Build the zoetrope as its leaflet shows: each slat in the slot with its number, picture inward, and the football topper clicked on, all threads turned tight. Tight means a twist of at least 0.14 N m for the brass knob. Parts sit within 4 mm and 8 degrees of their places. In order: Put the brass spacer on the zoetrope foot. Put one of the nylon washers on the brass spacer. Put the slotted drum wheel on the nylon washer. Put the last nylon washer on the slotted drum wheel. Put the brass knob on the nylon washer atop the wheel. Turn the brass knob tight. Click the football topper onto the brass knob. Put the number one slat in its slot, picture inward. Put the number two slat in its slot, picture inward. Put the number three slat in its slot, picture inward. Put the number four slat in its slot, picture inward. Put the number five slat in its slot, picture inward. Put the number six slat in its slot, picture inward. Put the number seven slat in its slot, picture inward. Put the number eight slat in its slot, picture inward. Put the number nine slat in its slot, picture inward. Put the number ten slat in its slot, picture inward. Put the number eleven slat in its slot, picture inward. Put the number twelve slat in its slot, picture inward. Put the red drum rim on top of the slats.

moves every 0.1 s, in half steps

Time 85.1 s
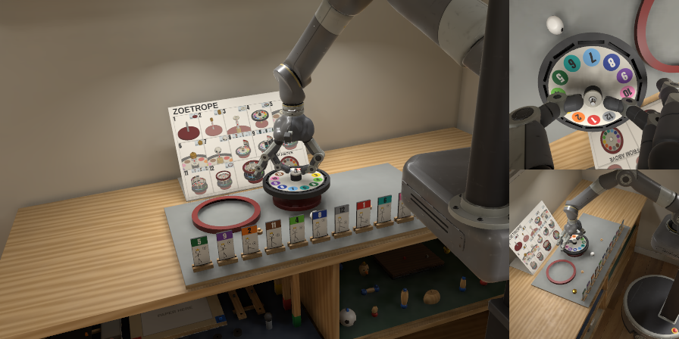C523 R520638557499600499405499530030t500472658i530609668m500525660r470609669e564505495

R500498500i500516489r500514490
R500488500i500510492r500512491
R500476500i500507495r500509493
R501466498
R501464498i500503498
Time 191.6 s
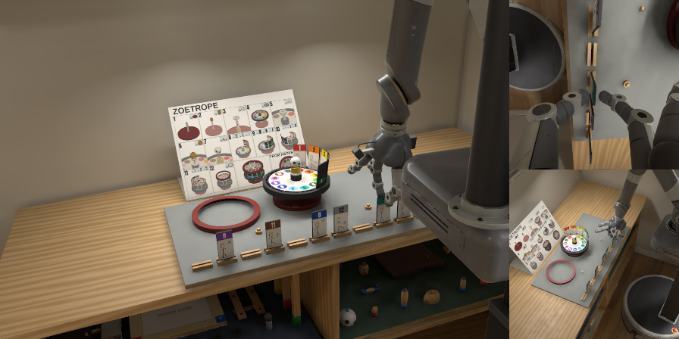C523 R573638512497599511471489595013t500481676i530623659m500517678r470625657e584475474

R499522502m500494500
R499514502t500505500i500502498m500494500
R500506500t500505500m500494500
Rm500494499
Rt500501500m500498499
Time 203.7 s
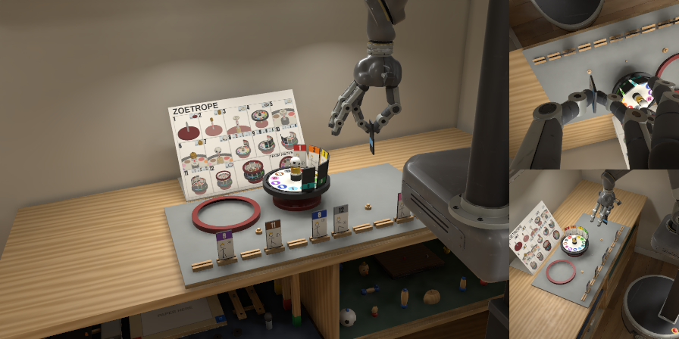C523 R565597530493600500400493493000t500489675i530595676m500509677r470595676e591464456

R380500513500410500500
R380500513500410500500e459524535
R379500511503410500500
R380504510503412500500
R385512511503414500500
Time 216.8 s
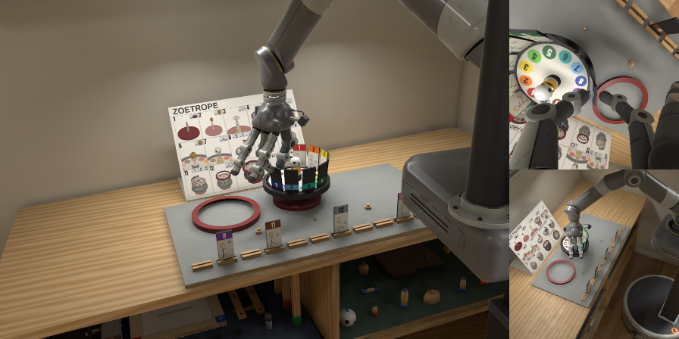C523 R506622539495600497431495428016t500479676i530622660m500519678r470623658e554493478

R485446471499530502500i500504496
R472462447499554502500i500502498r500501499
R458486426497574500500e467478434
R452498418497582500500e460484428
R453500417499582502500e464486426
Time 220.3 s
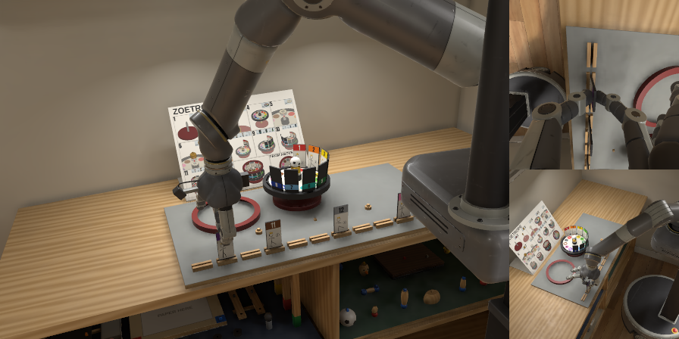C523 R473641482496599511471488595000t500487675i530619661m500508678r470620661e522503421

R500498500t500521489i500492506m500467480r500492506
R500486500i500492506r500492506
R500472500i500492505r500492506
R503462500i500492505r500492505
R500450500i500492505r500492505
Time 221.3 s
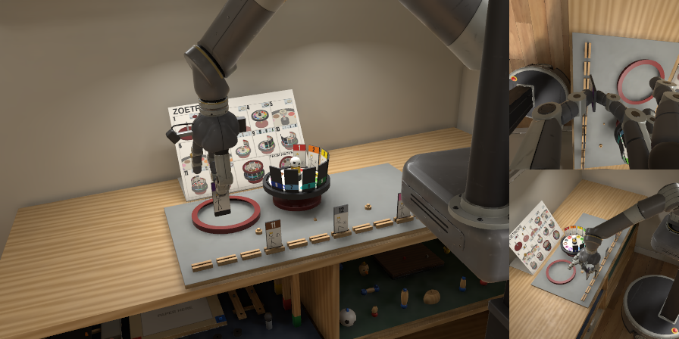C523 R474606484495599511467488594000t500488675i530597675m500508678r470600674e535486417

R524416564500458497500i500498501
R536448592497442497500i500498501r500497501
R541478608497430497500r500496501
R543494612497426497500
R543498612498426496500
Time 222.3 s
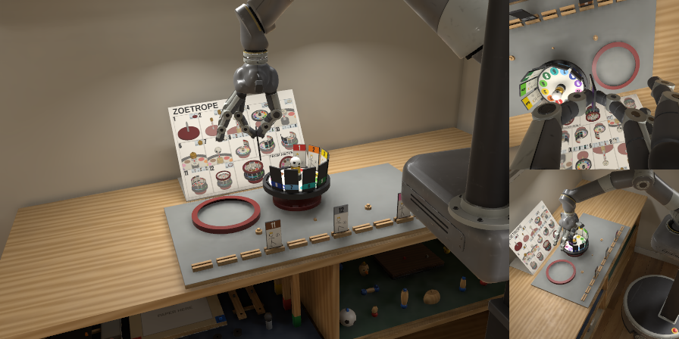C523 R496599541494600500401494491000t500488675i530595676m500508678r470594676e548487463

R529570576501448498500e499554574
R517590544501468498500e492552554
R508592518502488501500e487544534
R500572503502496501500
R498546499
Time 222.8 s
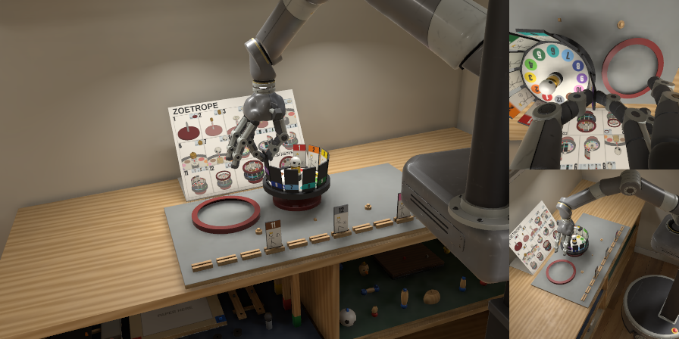C523 R499621550495600499405495470000t500488675i530595676m500508678r470594676e546501477

R498520499
R501506498
hold
hold
R500506497500498500500
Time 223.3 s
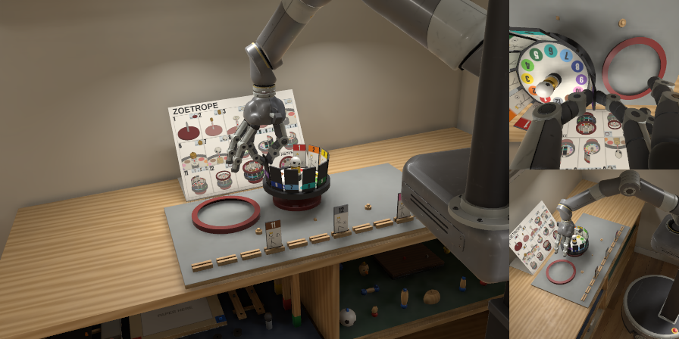C523 R500622550495600499405495470000t500488675i530595676m500508678r470594676e545501478

R500510497
R498514499501498498500
R500514500
R500514500
R500512500
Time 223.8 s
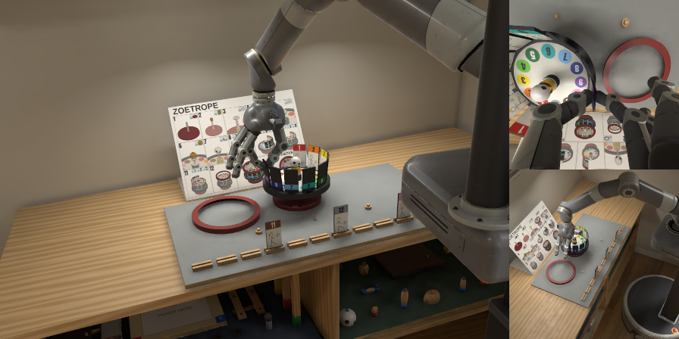C523 R499626550496600500405496469000t500488675i530595676m500508678r470594676e544503478

R500508500
hold
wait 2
Rt500515493m500474486
R501502498t500505498m500491496
Rt500499500m500501500
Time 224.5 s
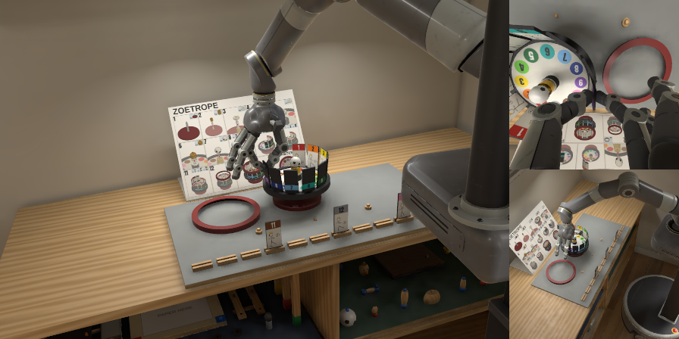C523 R499627550496600500405496469000t500487675i530595676m500509678r470594676e544504479

R500502500t500498500m500502500
Rt500497500m500502500
Rt500496500m500503500
Rt500491500i500515492m500509499r500514493
Rt500494501i500519489m500507500r500517491
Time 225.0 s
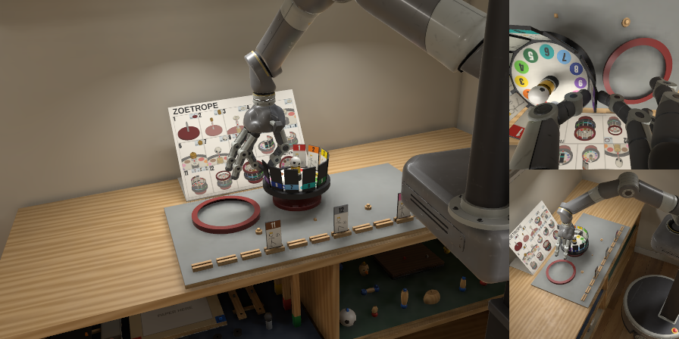C523 R499627550496600500405496469012t500481675i530602673m500516678r470601673e544504479

Ri500523485r500521488
R500496500i500516489r500515490
R500480500i500511492r500512491
R503462500500502500500i500506495r500508493
R515440495499508502500r500506495
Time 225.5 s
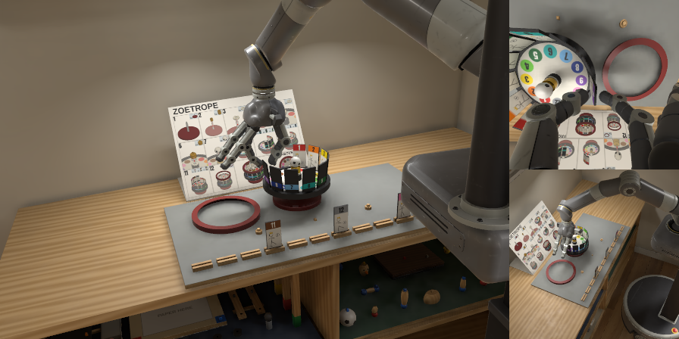C523 R500622549495600500405495470017t500478676i530623659m500519678r470622659e545502478

R532428488499516502500
R566448476500532500500i500503497
R597482462499548502500i500504496e531436458
R608498459500556503500
R611500458499556502500
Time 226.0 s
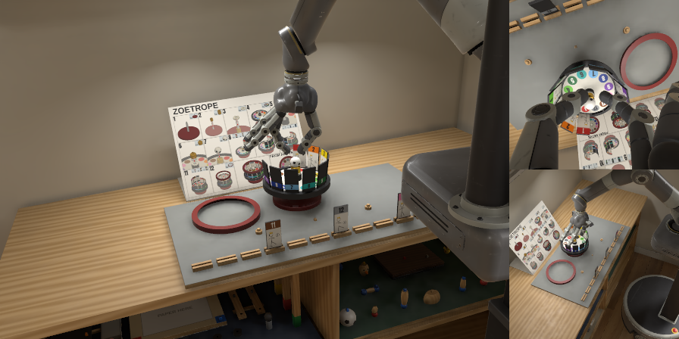C523 R522613541493600502401493510017t500478676i530622660m500519678r470625657e554485468

R612500457499556502500i500505496
R611500458499556502500
R609500457499556502500i500503497
R608500459500556500500e532470467
R608500459500556500500e530472468
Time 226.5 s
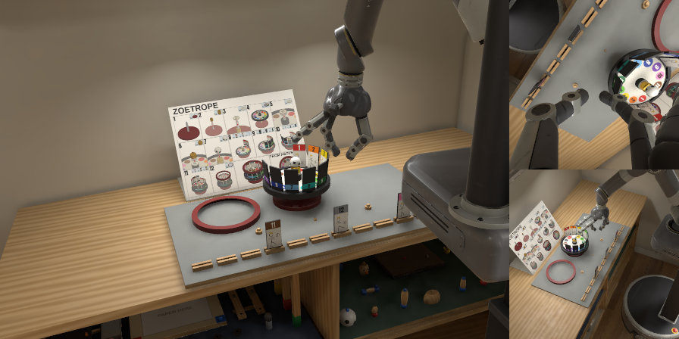C523 R553613529493600506421490561017t500478676i530625656m500519678r470625657e566473459

R608500459500554500500e535474472
R611500458500554500500e535476475
R609502457500556500500e534480479
R604512460502554501500e529486491
R592528464500548500500
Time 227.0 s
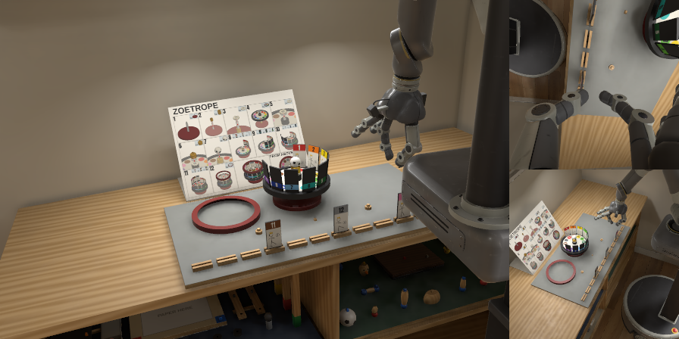C523 R583615518495599511463488592017t500478676i530625656m500519678r470625657e577466453

R558558479500530497500i500499501
R521580494500510497500
R503572500
R500546500
R501520498
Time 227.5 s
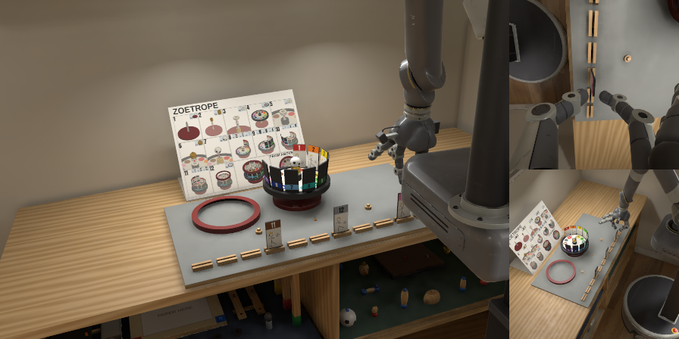C523 R588631516497599511471489595017t500478676i530624657m500519678r470625657e577473467

hold
hold
hold
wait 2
R497512500
R497526500
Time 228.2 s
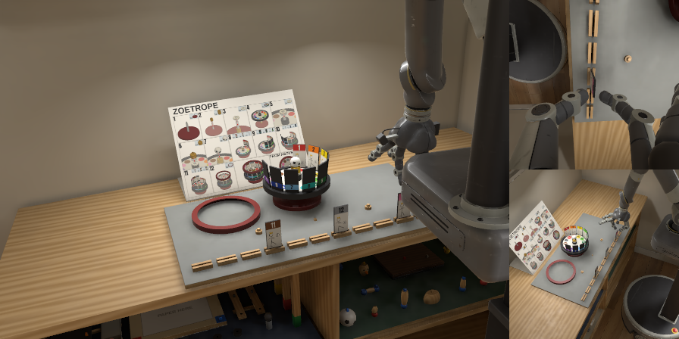C523 R588632516497599511471489595017t500478676i530624657m500519678r470625657e578473469

R497532503
R497530503t500505500m500496500
R499526502m500495500
R499522502t500505500m500495500
R499514502t500505500m500495500
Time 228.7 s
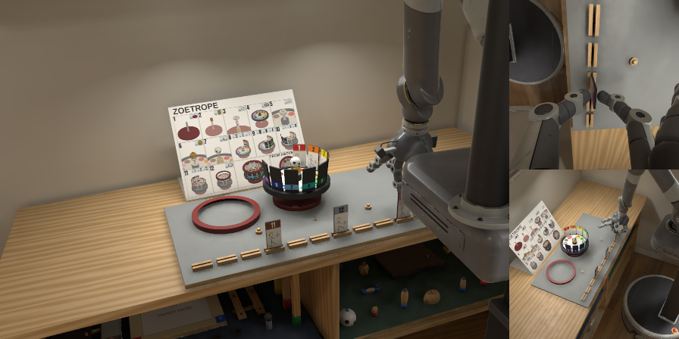C523 R588640516497599511471489595009t500483676i530624657m500515678r470625657e581478477

R500506500t500505500m500495500e506504508
R500502500t500505500m500495500e503502503
Rt500505500m500495500e503500500
Rt500504498m500493497r500499501
Rt500512494i500494505m500480490r500494505
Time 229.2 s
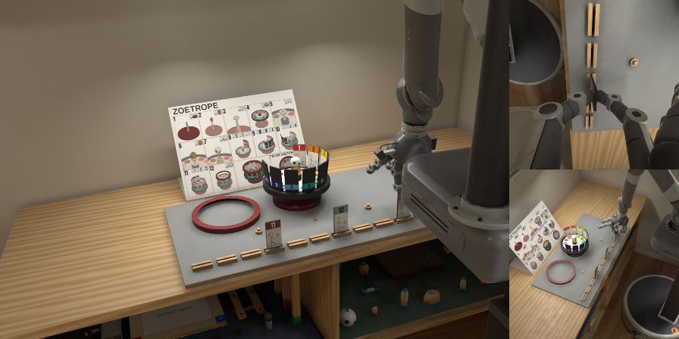C523 R587641516497599511471489595000t500487676i530624657m500511679r470625657e582478478

Rt500519490i500493506m500469482r500493506
Rt500521488i500492506m500467480r500492506
R500498500t500521489i500492506m500467480r500492506
R500486500i500492506m500467481r500492506
R500472500i500492505r500492505
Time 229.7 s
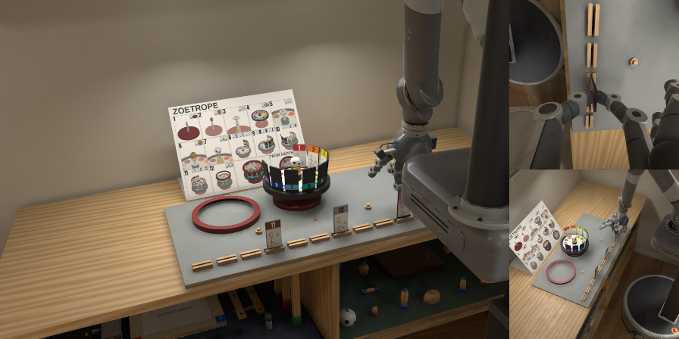C523 R587640517497599511471489595000t500489675i530613666m500509678r470613666e581478477

R498460499i500492505r500492505
R501452498i500492505r500492505
R500434500i500492505r500492505
R500414500500500500500i500492505r500492505e484462415
R492404503500498500500i500494503r500493504
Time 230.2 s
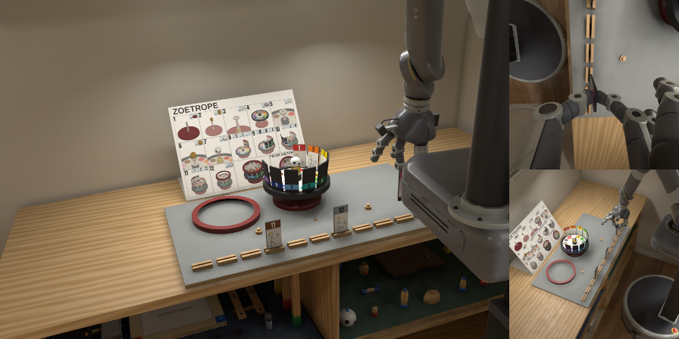C523 R587623516496599511471488595000t500489675i530601674m500509678r470601674e577469460

R481404510498494499500
R461416524498486499500
R429438539498476499500i500498501r500499500
R404462549497468497500
R393486556497462497500
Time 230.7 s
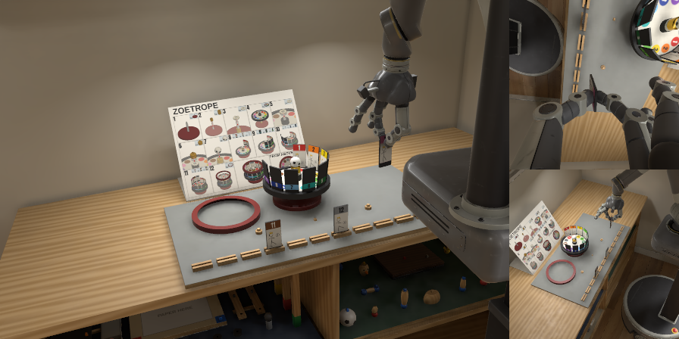C523 R573603524495599510455489589000t500489675i530596676m500509678r470596676e576465447

R390498556498462499500i500498500r500498501e441532534
R393500556498462499500e441536534
R392500554498462499500e449538538
R393500556500464500500e455540540
R393500556499464502500e456542538
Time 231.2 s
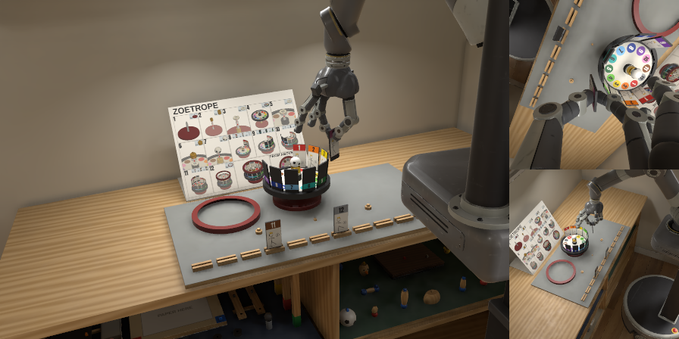C523 R542603539495600506426493567000t500489675i530594676m500509678r470595677e560475457

R393500553499462502500
R393500556500462500500
R393500556501464498500
R397510554501464498500
R400528551502464501500
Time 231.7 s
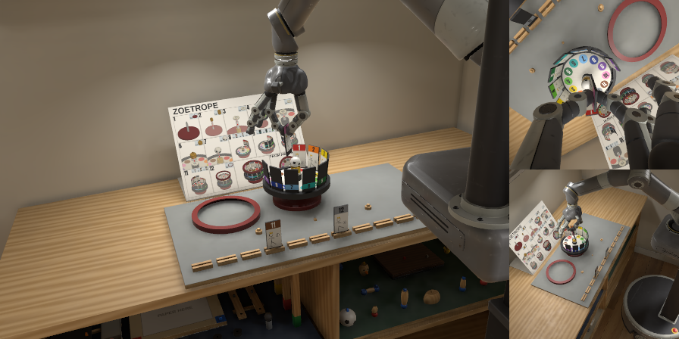C523 R512603554496600502407495536000t500489675i530594676m500509678r470595677e548491470

R418552543502472501500
R445574529502482501500e467574538
R471576515502490501500e476558524
R492558506e488532514
R502534501
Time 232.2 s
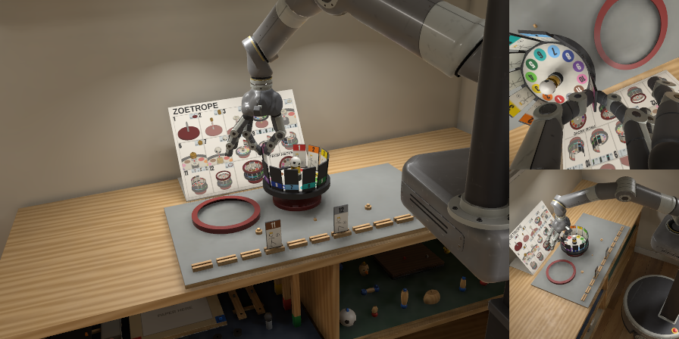C523 R499620561496600501402496520000t500489675i530594676m500509678r470595677e541509480

hold
hold
hold
hold
R502510501
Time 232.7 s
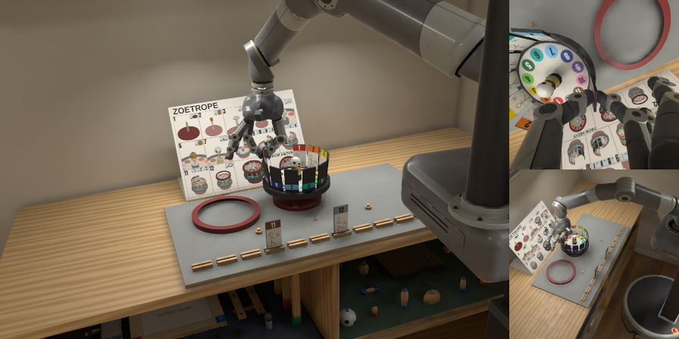C523 R499622561495600502402495521000t500489675i530594676m500509678r470595677e541509480

R502520501
R500522500499500502500
R500518500
R503510500
hold
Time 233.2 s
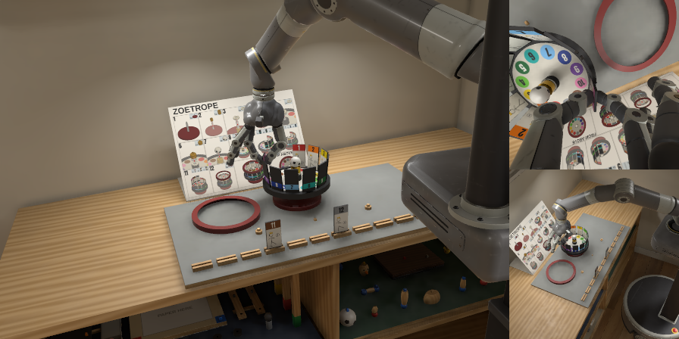C523 R499627561495600501402495521000t500489675i530594676m500509678r470595677e541512482

R500500500
hold
Rt500515493m500474486
Rt500505498m500491496
R500500500t500499500m500501500
R500502500t500498500m500502500
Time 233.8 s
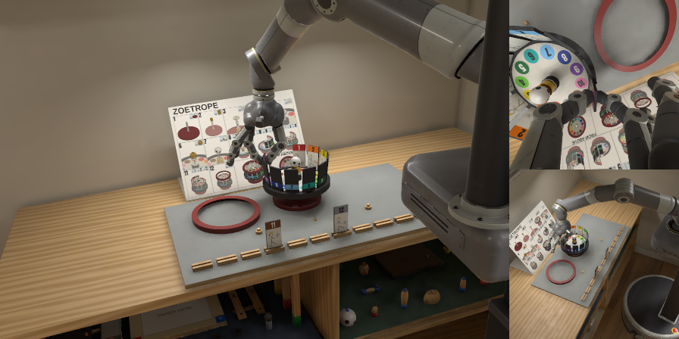C523 R499627561495600501402495521000t500488675i530594676m500511678r470595677e541512482

Rt500497500m500503500
Rt500496500m500503500
Rt500492500i500514493m500507500r500515492
Rt500494500i500520489r500519490
Rm500504500r500518489
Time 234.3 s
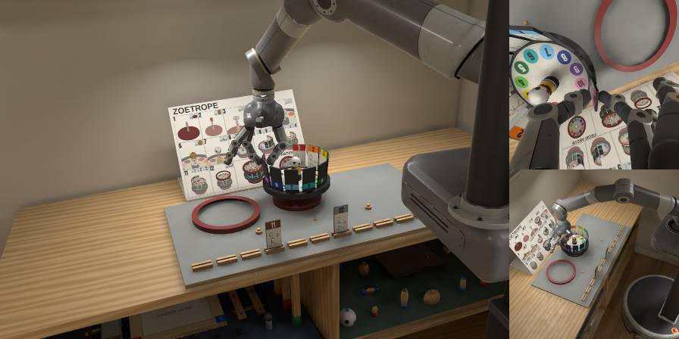C523 R499627561495600501402495521013t500481675i530606671m500517678r470606671e541512482

R500496500i500515490r500513490
R501482498i500511492r500510492
R501464496i500509493r500510492
R501450477500510500500i500505495
R503446454502520501500i500503497
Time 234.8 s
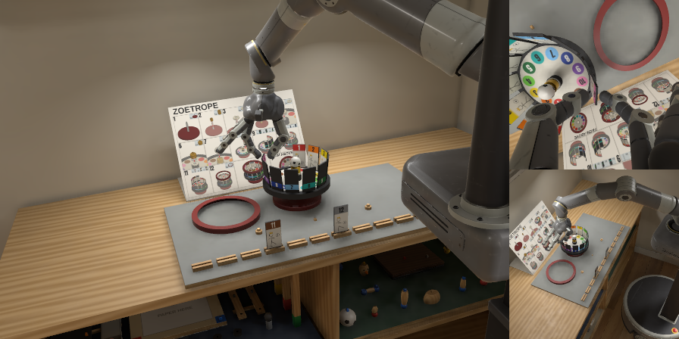C523 R499620559495600502403494524016t500479675i530623659m500519678r470623658e542507479

R503464420502534501500r500501499
R504488395500544503500e488438413
R503500386500548503500e486446406
R503500384500550500500
R505500385500550500500
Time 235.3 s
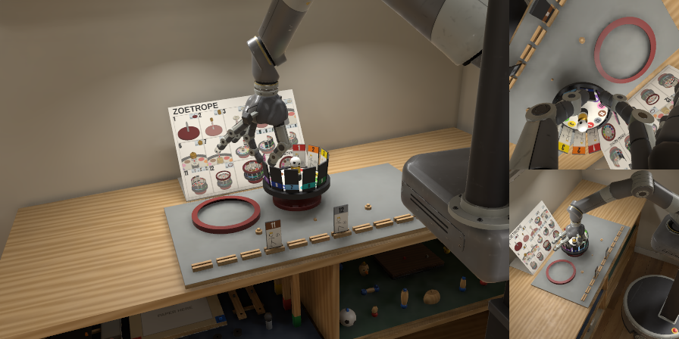C523 R500616532493600506421491561016t500479675i530624657m500519678r470624657e540490455

R505500385500548500500
R503500386502548501500
R503500386502548501500e499476401
R503504386500548500500e496486401
R503516394500544500500e497496412
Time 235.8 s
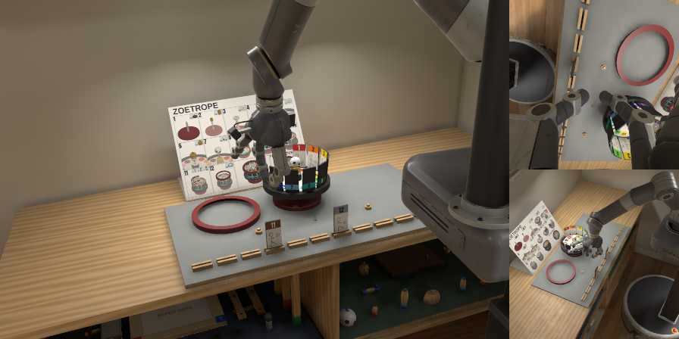C523 R501616500495599510458489590016t500479675i530624657m500519678r470624657e540481429

R501546429500530500500
R501570469500514500500
R501564493498504499500
R501544498
R501520498
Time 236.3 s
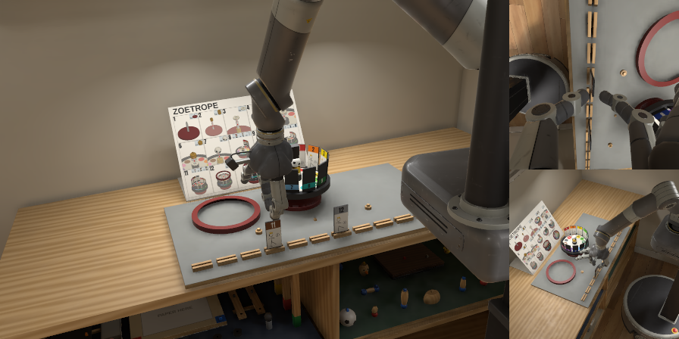C523 R502630490497599511472489595016t500479675i530624657m500519678r470624657e534487424

hold
hold
hold
hold
R499512502
R500526503
